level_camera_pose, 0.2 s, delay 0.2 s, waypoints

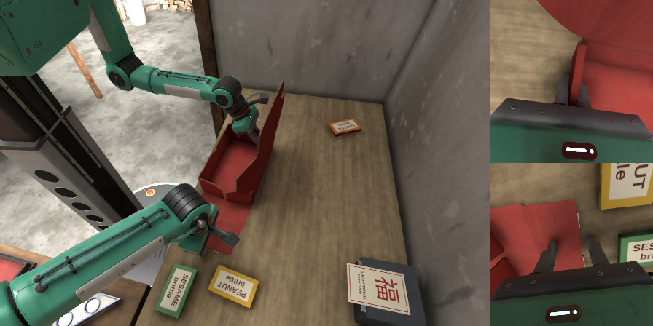R -116 618 241, 4 100 8, -32 9 -95, 51. L 32 610 587, 47 87 -16, -32 0 -95, 10. Base. Camera 633, -3 78 63, 100 3 0
R471655310504600508468509405051 L508653397547587484468500405010 B500500500

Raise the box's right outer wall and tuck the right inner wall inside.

R472656315505599510469511406050 L508655397548586485468501405010
